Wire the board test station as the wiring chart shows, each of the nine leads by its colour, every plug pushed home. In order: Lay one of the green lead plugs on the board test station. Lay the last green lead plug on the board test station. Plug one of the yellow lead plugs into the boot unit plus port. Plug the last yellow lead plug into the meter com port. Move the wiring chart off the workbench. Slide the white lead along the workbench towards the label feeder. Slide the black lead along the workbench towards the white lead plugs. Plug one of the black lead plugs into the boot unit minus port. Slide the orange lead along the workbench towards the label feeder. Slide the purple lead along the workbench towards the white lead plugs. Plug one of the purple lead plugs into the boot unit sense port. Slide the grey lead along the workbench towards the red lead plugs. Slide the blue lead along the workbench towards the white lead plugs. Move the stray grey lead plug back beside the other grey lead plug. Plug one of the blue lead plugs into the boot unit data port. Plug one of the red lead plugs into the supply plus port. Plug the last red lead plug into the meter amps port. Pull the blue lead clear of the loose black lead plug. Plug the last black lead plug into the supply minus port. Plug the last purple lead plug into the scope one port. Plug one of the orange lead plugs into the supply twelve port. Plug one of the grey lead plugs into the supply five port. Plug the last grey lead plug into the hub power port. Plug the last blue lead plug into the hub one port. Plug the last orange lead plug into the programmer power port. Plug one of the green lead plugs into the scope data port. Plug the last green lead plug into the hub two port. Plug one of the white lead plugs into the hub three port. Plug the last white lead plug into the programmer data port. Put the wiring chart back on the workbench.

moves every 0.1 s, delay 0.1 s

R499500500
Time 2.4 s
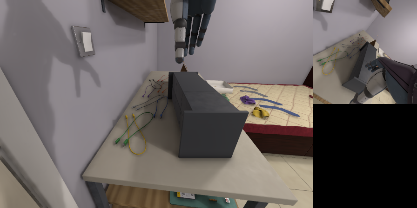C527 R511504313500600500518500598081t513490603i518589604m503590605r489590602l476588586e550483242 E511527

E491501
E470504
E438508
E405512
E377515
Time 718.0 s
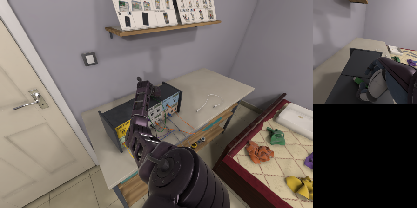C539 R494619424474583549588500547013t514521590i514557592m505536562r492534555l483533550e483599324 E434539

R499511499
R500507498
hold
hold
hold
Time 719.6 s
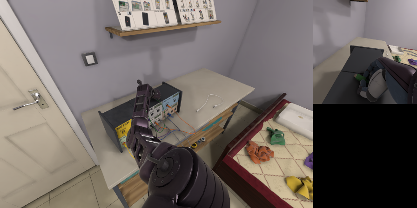C539 R493623424474583549588500547003t515526590i516548591m506536560r492534554l482533548e484600324 E434539

Rt502517491m500500497r500500498
Rt501513494i502487493r500500498l501500498
Rt500508496i501491495m500500497r500500498l501501498
Rr500500498
Rt500510496i501490494m500500498r499500498l500500498
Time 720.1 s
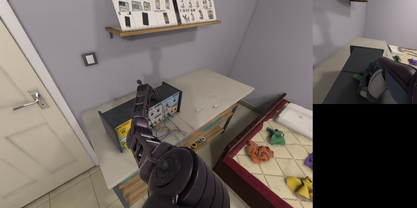C539 R493623424474583549588500547003t515527590i516548592m506536556r492534551l483533546e484600324 E434539

Rm500501498r499500498l500500498
hold
hold
R500496499
R500493499t501510496r500501499l500501499
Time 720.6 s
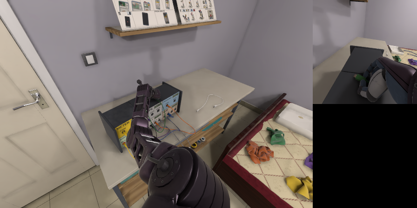C539 R493623424474583549588500547004t515527590i515548592m506537553r492533548l482534544e484600324 E434539

R500490499
R500490499
hold
Rr500501500
hold
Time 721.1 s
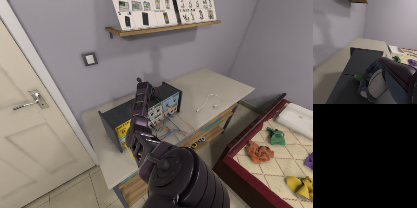C539 R493619424474583549588500547004t515527591i515548592m506537553r492534547l482535543e483599324 E434539

hold
hold
hold
R500493498
R501487497
R509483489500497501500
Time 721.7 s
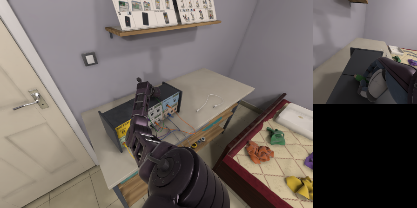C539 R493619424474583549588500547003t515527591i515548592m506537553r492535547l482535543e483599324 E434539

R519485479499495502500
R529488469499493502500e500515487
R534493463498492502500t501512494i502488493r500501499e492511486
R536500460498491502500t502514493i503486492e486505487
R535507459498491502500t502515491i503485490e484499490
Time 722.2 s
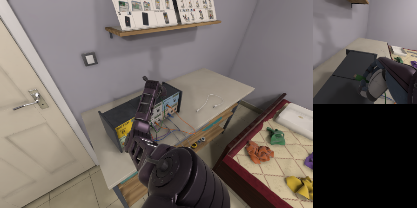C539 R504613412466583545583504555003t515527591i517548593m506537553r492536547l482535543e480604319 E434539

R528518458498491502500t502517490i502483488e482499488
R518528458498491502500t503519489i504482487e481499487
R509538470497492502500t503520488i505481486e487502488
R503542486498493502500e500507492
R497541501498494501500
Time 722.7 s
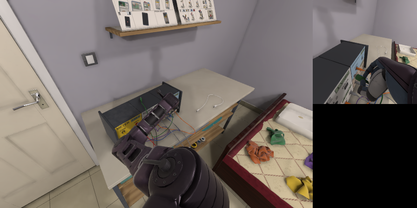C539 R514623395458582538575508566003t515527591i515548593m506537553r492536547l482535543e473604314 E434539

R493536507499496501500t501518489i504483488
R490525510499498500500t501519488i504482487
R490516509t501520487i504482486
R494507506500500500500t501518489i504483488
Rt501514492i503487491m500501499l500501500
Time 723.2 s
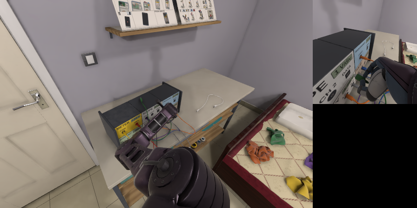C539 R511639398454583533570510571003t516527591i516547593m506537553r492536547l482535543e476607312 E434539

R500500499t501510495i502490494
Rt500510495
hold
hold
hold
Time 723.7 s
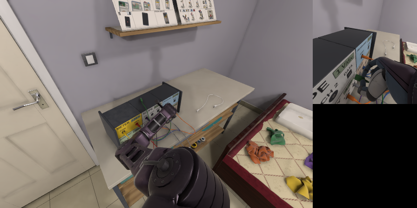C539 R511639399454582533570511570003t515527591i519547593m506538552r492536547l482536543e476607312 E434539

hold
hold
R504498494494505494500t502510495
R507498490488510488500
R501497495485512486500t503511494i498490493
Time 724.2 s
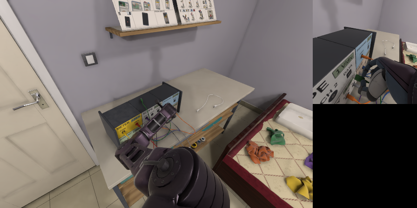C539 R511639398457584532572511569003t514527591i519547593m506538552r492536547l482536543e475607312 E434539

R493498504486511487500t503513493i499488491
R493498506491507492500t504515492i499486490
R497499503t501511495i500491495
Rt499501503i499501503m500498510r500498509l501497508
Rt500502502
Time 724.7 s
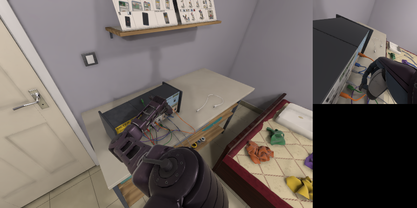C539 R511639398475595521582509556000t515533588i517541589m506538552r492536547l482536543e471600315 E434539

Rt500503501
Rt501504498i501495497r500500502l500500501
Rt502510494i502490493m500500498r500500498l500500498
Rt501505497i501494496m500500498r500500498l501500498
R508501488502503500500t501503498i501497498
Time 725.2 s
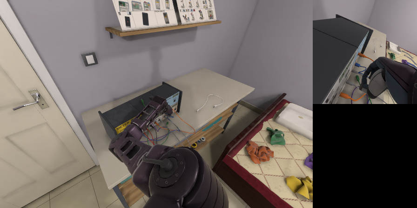C539 R511639398475595521582509556000t514534590i516542591m506536560r492534554l482533549e471600315 E434539

R520504472504507501500t500496499i499505499m500500501r500500501l500500501
R523514459508512501500t500490500i498513500m500500502r500500502
R517526455512518501500t500489501i498514501
R509538458514522501500l500500501
R504544465514522500500t500496500e485509463
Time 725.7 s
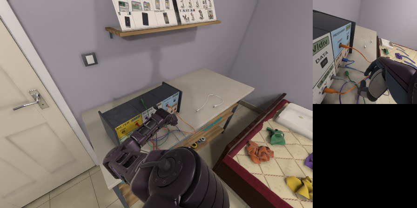C539 R519648382480590540593504537010t514524591i515555592m506536562r492534555l482533550e466609300 E434539

R502543476511517499500e486498481
R500538488507510499500t500500499i500499500e493496496
R499526497503505499500t500501500e499498503
R499513499e501500503
Re500499502
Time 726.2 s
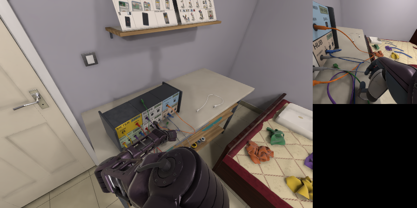C539 R520664376489585552598500520010t514523590i515556592m506536562r492534555l482532550e464608295 E434539

hold
hold
R499506503
R499513507
R499514506
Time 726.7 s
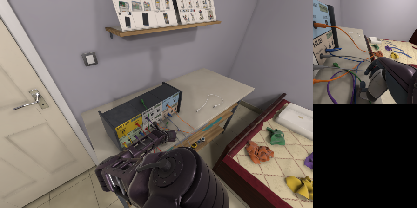C539 R520665377490585552598500520010t514523590i515555592m506536562r492534555l482532550e464608296 E434539

R500510502
R500506499
R500503498
hold
hold
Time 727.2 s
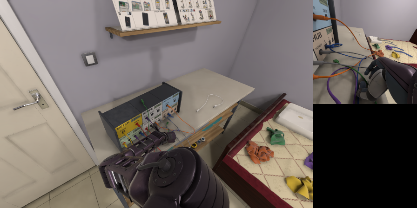C539 R519670378490585552598500520010t514523590i515555592m506536562r492534555l482532550e465609298 E434539

hold
Rt500504500i500495500
hold
Ri500495500
Rt500502500i501495500
Rt500502500i501495500
Rt500497500i501495500
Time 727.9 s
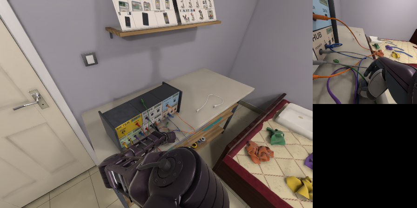C539 R519670378490585552598500520003t514527590i515550592m506536562r492534555l482532550e465609298 E434539

Ri500495499
Ri500495499
Ri500495499
Ri501496499
Rt500502500i500499500
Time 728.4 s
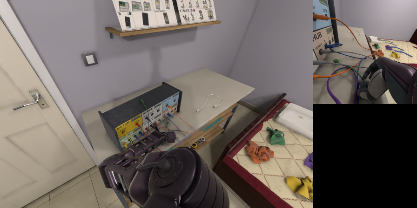C539 R519670378490585552598500520002t514525590i516541591m506536562r492534555l482532550e465609298 E434539

Rt501505498i501497498m500500499r500500499l500501499
Rt501506498m500500497r500500497l500500498
Rt501506498i501496497l501500498
Ri500496498m500500497l501500498
Rm500500497r500500498l501500498
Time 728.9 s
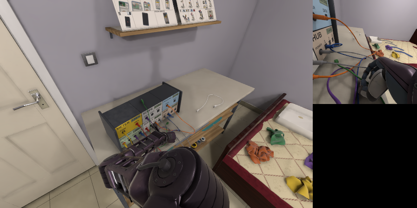C539 R519670378490585552598500520000t515528590i518540590m506536559r492534553l483533548e465609298 E434539

Rt500505499r500500498l500500498
Rm500500497r500500498l500500498
Rr500500498
Rt500505498l500501498
Ri498496497m500501499r500501498
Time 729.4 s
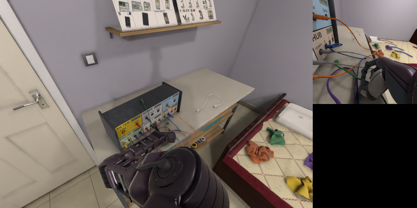C539 R519670378490585552598500520000t515529590i519539591m506536556r492534550l483533546e465609298 E434539

hold
Rl500501499
Rr499501499
hold
R501499498
R504496493499499500500
